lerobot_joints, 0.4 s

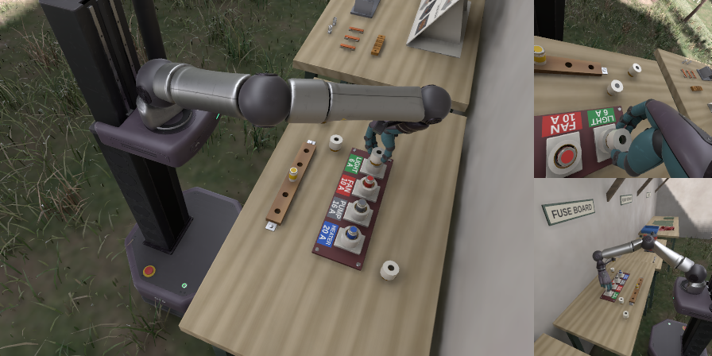R joints 17 69 62 56 -30 89 -108, 605 122 76, 12 -12 -98, -71 68 -18, 29, tips 15 26 124, 24 69 125, 6 69 124, -10 43 56, -22 42 51. Torso joints 656. Base. Camera 583 -614 848, -22 57 -79, 93 37 0
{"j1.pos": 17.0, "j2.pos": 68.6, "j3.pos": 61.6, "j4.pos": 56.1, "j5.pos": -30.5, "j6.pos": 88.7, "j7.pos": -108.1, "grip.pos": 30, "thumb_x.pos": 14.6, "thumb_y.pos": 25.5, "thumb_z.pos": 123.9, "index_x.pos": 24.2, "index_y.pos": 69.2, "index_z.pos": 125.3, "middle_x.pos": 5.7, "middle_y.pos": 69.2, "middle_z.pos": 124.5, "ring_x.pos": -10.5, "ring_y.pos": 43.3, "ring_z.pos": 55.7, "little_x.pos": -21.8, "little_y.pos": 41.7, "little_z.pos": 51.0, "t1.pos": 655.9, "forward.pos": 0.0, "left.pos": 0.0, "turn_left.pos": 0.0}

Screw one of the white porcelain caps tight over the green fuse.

{"j1.pos": 26.5, "j2.pos": 55.4, "j3.pos": 53.7, "j4.pos": 79.2, "j5.pos": -22.6, "j6.pos": 48.7, "j7.pos": -52.3, "grip.pos": 14, "thumb_x.pos": 16.3, "thumb_y.pos": 44.9, "thumb_z.pos": 118.1, "index_x.pos": 22.1, "index_y.pos": 58.7, "index_z.pos": 122.4, "middle_x.pos": 5.5, "middle_y.pos": 59.8, "middle_z.pos": 121.5, "ring_x.pos": -10.7, "ring_y.pos": 43.7, "ring_z.pos": 55.4, "little_x.pos": -21.0, "little_y.pos": 40.8, "little_z.pos": 51.7, "t1.pos": 655.2, "forward.pos": 0.1, "left.pos": 0.0, "turn_left.pos": 0.0}
